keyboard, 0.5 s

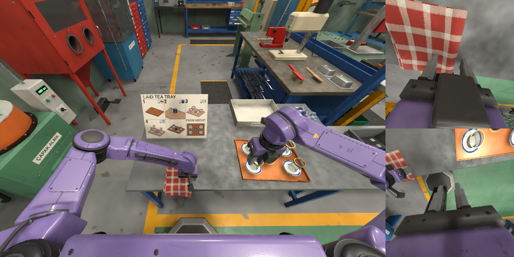R 238 456 222, 0 100 0, 100 0 2, 27. L -24 715 245, 0 100 0, 100 0 0, 55. Base. Head 0 50. Camera 1542, 0 77 64, 100 0 0

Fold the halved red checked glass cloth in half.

L> f4
